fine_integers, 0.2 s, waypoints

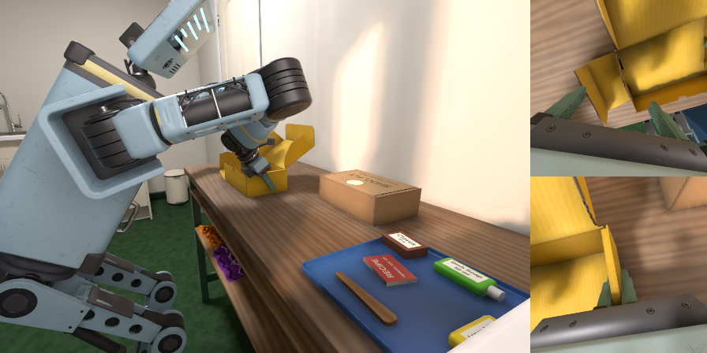R 495 -69 28, 55 1 -84, 2 -100 0, 9. L 480 176 133, 1 -1 -100, -54 -84 0, 110. Base. Camera 111 -840 297, 41 87 -26, 90 -43 -3
49535,-6871,2796,-30064,-240,-8924,943,48036,17584,13277,30069,-8880,139,11000,0,0,0

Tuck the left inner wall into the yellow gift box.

49839,-7070,2075,-29983,-293,-9284,789,48781,18863,13111,30852,-3147,64,11000,-10,-5,2
